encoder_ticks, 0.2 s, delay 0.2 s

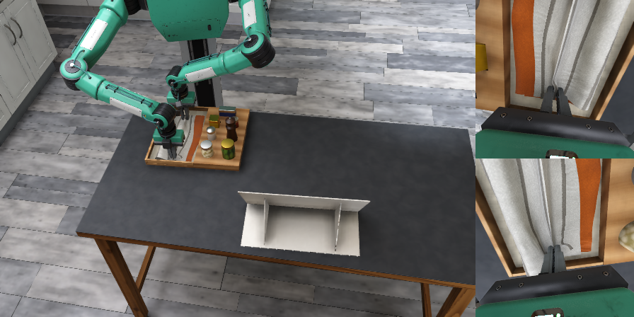R joints 73 30 -96 92 74 -76 -103, 587 -114 26, 1 0 -100, 20 98 0, 2. L joints 86 2 -119 110 75 -66 101, 368 -68 26, 1 1 -100, -20 -98 -2, 9. Torso joints 676. Base. Camera 1865 133 1363, -68 0 -74, 7 100 -6
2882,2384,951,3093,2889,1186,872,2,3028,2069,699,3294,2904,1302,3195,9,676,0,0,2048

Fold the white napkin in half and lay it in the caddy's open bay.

2880,2377,952,3085,2890,1187,872,17,3028,2075,695,3297,2904,1303,3191,8,675,0,0,2048
